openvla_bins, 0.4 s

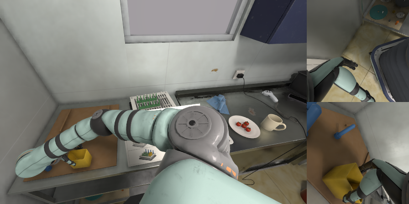R -383 267 603, 32 68 66, -13 -66 74, 68, tips 12 -1 105, 18 80 107, 3 80 105. L -235 903 418, 67 53 52, 74 -43 -51, 81, tips 13 10 103, 18 -89 104, 3 -90 105. Base. Head -59 40. Camera 1498, 3 -75 -66

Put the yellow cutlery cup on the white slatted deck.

128 133 132 128 128 128 200 128 133 129 128 128 129 128 126 128 128 128 128 128 128 128 255 128 128 128 128 128 128 128 128 128 128 128 128 128 128
